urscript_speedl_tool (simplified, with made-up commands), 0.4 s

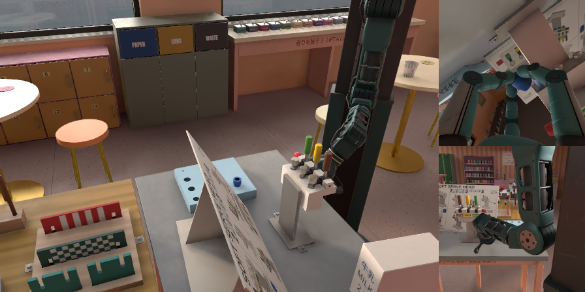R 236 670 854, -78 31 -54, -3 -88 -47, 10, tips 0 -4 145, 15 9 150, -17 10 151. Base. Camera 750, 0 52 86, 100 0 0

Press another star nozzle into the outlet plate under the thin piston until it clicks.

speedl(in_tool([0.086, 0.046, 0.020, -0.33, -0.35, 0.47]), a=5)
rq_move(255)
set_thumb([0.000, 0.000, 0.000])
set_index([0.000, 0.002, 0.000])
set_middle([0.000, 0.002, 0.000])
set_base([0.000, 0.000, 0.000])
